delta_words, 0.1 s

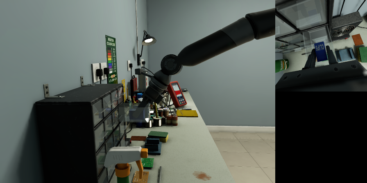R -10 208 750, -59 80 10, 16 -1 99, 34. Camera 420, -1 17 99, 100 4 0

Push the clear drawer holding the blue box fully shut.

R right 9 up 12 near 1
